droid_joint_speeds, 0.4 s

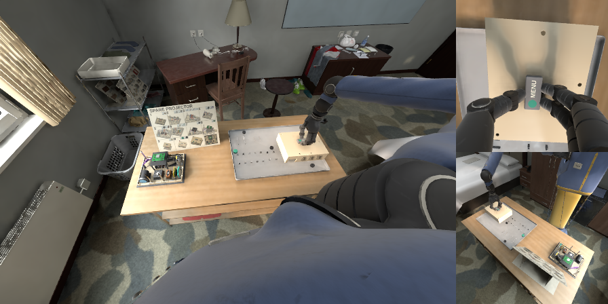R joints 103 90 -125 100 -68 -4 -61, 506 -760 913, 1 1 -100, -94 34 -1, 26, tips 0 -23 176, 15 26 177, -15 26 178. Torso joints 842. Base. Head -26 53. Camera 122 -44 1649, 54 -26 -80, -43 -90 -1

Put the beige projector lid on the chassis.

[-0.01, -0.09, 0.17, 0.27, -0.18, -0.03, 0.36, 0.93, 0.000, 0.000, 0.000, 0.000, 0.000, 0.000, 0.000, 0.000, 0.000, 0.000, 0.000, 0.000, 0.002, 0.00, 0.00]
